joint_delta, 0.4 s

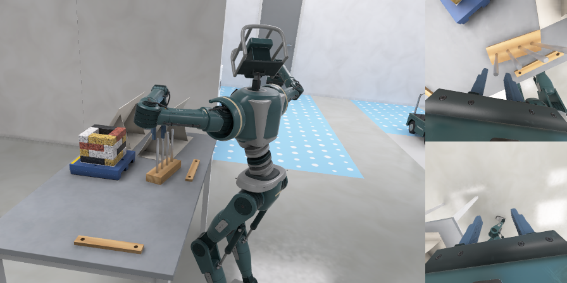R joints 100 91 -72 58 -106 113 23, 276 -720 294, 1 0 -100, -86 -51 -1, 63. L joints 110 67 -101 126 -80 92 42, 356 267 229, 0 1 -100, -27 -96 -1, 36. Torso joints 405. Base. Camera -660 1309 794, 52 -77 -37, -80 -59 8

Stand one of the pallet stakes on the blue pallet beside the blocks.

L460503482507455464503464 B500500500
